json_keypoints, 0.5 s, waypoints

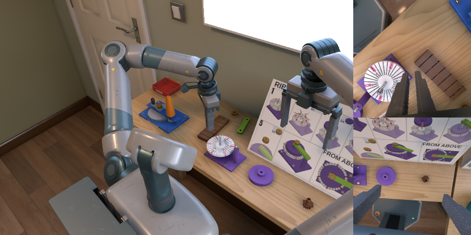R 509 -101 275, 0 0 -100, 0 -100 0, 128. L 478 273 100, -1 -1 -100, 46 89 -1, 13. Camera -167 -434 944, 44 64 -63, 76 -64 -11
{"right": {"points": [509.1, -100.9, 395.5, 508.9, -27.1, 275.3, 508.9, -175.1, 275.6]}, "left": {"points": [478.4, 273.8, 220.5, 485.3, 287.6, 100.3, 470.2, 258.1, 100.6]}}

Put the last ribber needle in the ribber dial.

{"right": {"points": [508.6, -101.8, 394.9, 508.5, -28.0, 274.8, 508.5, -176.0, 275.0]}, "left": {"points": [572.6, 324.1, 200.5, 587.8, 330.4, 80.5, 557.6, 316.8, 80.5]}}
